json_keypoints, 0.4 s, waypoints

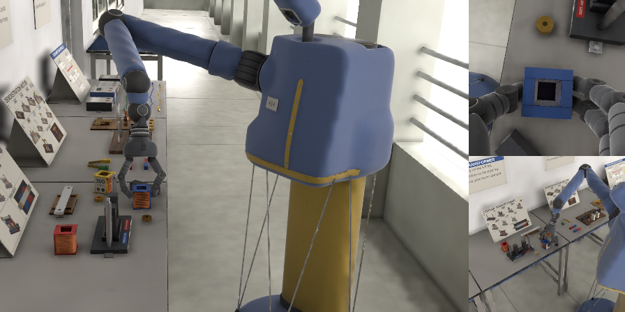R 620 -173 48, 21 35 -92, 86 -51 0, 52, tips 0 -37 176, 15 37 177, -15 37 178. Base. Camera 1590 1278 780, -65 -69 -33, -74 68 4
{"arm": {"points": [594.9, -214.7, 158.1, 589.2, -154.8, 48.2, 650.6, -191.6, 48.3], "thumb": [0.0, -37.0, 175.7], "index": [15.2, 37.2, 177.3], "middle": [-15.2, 37.0, 177.5]}, "base": [0.0, 0.0, 0.000]}

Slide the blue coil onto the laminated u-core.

{"arm": {"points": [592.6, -213.6, 181.2, 593.1, -157.6, 71.4, 641.7, -186.7, 71.4], "thumb": [0.0, -7.4, 165.9], "index": [15.2, 13.3, 171.4], "middle": [-15.2, 13.0, 171.6]}, "base": [0.2, -0.2, 0.000]}
